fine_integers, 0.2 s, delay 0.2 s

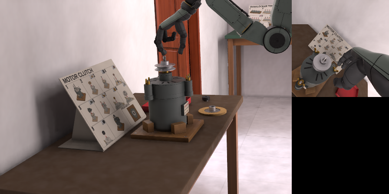R 492 252 311, 0 -1 -100, 88 48 0, 45, tips 19 24 148, 31 88 150, 8 88 150, -13 49 80. Camera -480 1599 539, 62 -75 -24, -78 -63 -7
49212,25178,31077,16007,26977,-65,4506,1909,2397,14847,3126,8807,15003,781,8819,15011,-1345,4862,7992

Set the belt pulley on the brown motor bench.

47680,31816,33796,14786,27745,68,4506,1914,2404,14848,3124,8812,15001,779,8813,15008,-1344,4862,8002
